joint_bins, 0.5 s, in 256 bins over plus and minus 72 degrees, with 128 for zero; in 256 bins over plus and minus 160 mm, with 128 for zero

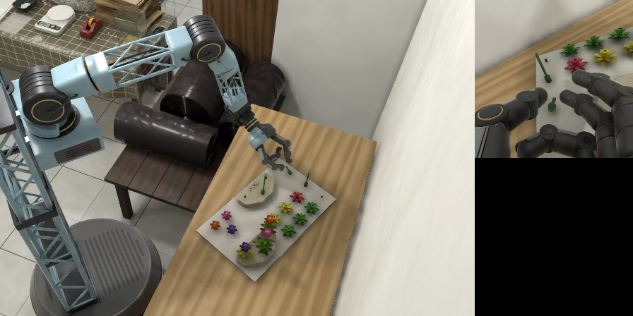R joints 8 75 9 89 72 -67 91, 805 -242 936, 31 -85 -43, -93 -18 -31, 16, tips 0 -21 176, 30 32 178, 0 18 178, -30 -25 119. Torso joints 758. Base. Camera 29 -1176 2470, 32 53 -79, 88 -47 4

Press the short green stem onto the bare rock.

131 133 130 121 128 134 132 26 128 128 128 128 128 128 128 128 128 128 128 128 128 128 128 128
